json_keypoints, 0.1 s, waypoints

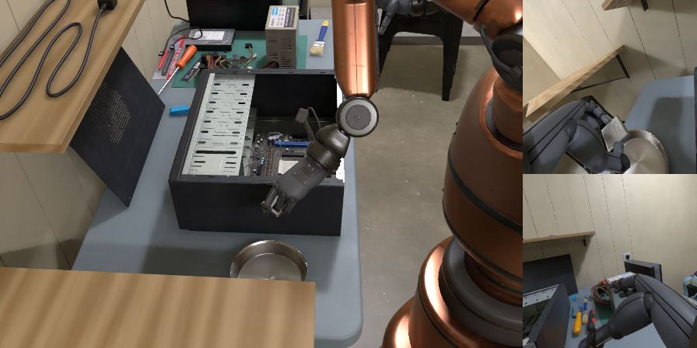R 586 -100 212, 6 90 -44, 98 1 17, 81, tips 13 -10 103, 18 89 104, 3 90 105, -11 90 102. L 274 483 184, 29 25 -92, 22 -96 -19, 22, tips 14 -15 91, 14 -62 92, 5 -37 53, -8 -36 47. Camera -250 904 907, 58 -44 -69, -64 -77 -5
{"right": {"points": [578.2, -207.8, 264.8, 536.3, -100.9, 203.6, 635.4, -99.5, 221.0], "thumb": [12.5, -10.3, 103.3], "index": [17.8, 89.0, 104.3], "middle": [3.3, 89.6, 105.3], "ring": [-10.6, 89.9, 102.2]}, "left": {"points": [238.7, 453.1, 294.9, 278.1, 462.6, 180.1, 269.1, 502.8, 187.9], "thumb": [13.8, -15.3, 90.9], "index": [14.3, -62.4, 92.0], "middle": [5.4, -37.3, 52.9], "ring": [-8.3, -35.9, 46.7]}}

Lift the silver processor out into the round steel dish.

{"right": {"points": [578.3, -207.4, 264.8, 536.4, -100.6, 203.6, 635.4, -99.1, 221.0]}, "left": {"points": [225.4, 500.0, 244.6, 246.9, 501.9, 125.8, 244.9, 528.2, 128.8], "thumb": [13.5, -24.2, 88.7], "index": [14.6, -52.5, 88.8], "middle": [5.4, -36.9, 53.6], "ring": [-8.3, -34.5, 48.0]}}
